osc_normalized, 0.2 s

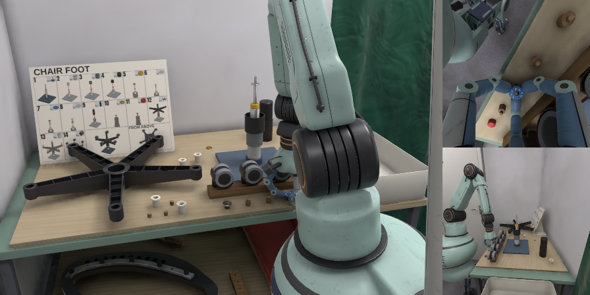R -97 -308 16, 0 0 -100, -2 -100 0, 20, tips 0 -18 132, 16 9 132, -14 8 132. Base. Camera 294 576 581, -21 -89 -40, -97 24 -2

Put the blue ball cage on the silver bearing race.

[0.000, 0.000, 0.000, 0.000, 0.000, 0.000, 0.94, 0.000, 0.000, 0.000, 0.000, 0.000, 0.000, 0.000, 0.000, 0.000, 0.000, 0.000, 0.000]
